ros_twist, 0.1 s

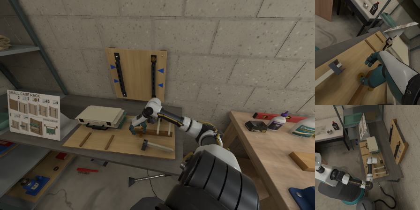R 424 -354 79, -1 0 -100, 66 75 -1, 44, tips 15 17 124, 24 76 125, 6 76 125, -10 40 66, -21 39 59. Base. Head -51 36. Camera 58 -74 632, 49 -63 -60, -78 -63 2

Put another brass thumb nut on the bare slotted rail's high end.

twist: {linear: {x: 0.013, y: -0.031, z: -0.001}, angular: {x: 0.01, y: -0.05, z: -0.21}}
gripper: {position: 0.044}
thumb: {thumb_x: 0.000, thumb_y: 0.000, thumb_z: 0.000}
index: {index_x: 0.000, index_y: 0.000, index_z: 0.000}
middle: {middle_x: 0.000, middle_y: 0.000, middle_z: 0.000}
ring: {ring_x: 0.000, ring_y: 0.000, ring_z: 0.000}
little: {little_x: 0.000, little_y: 0.000, little_z: 0.000}
cmd_vel: {linear: {x: 0.000, y: 0.000}, angular: {z: 0.00}}
head: {pan: 0.00, tilt: 0.00}
